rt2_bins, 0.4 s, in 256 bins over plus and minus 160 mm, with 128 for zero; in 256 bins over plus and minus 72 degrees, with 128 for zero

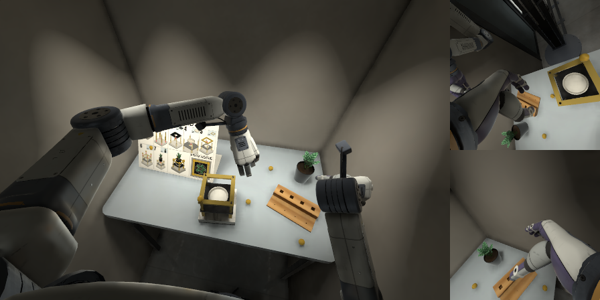R 498 -270 1161, 64 6 -76, 9 -100 0, 96, tips 15 -12 123, 21 106 124, 4 106 125, -13 107 122, -28 104 102. L 523 31 1131, 28 -12 -95, 88 42 20, 41, tips 15 -19 124, 24 -75 126, 6 -75 125, -10 -40 66, -21 -39 60. Base. Camera 127 15 1648, 65 13 -75, 19 -98 0

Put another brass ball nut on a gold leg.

0 128 128 128 128 128 128 0 128 128 128 128 128 128 128 128 128 128 128 128 128 128 128 144 103 134 116 129 155 147 128 128 128 128 128 128 128 128 128 128 128 128 128 128 128 128 128 128
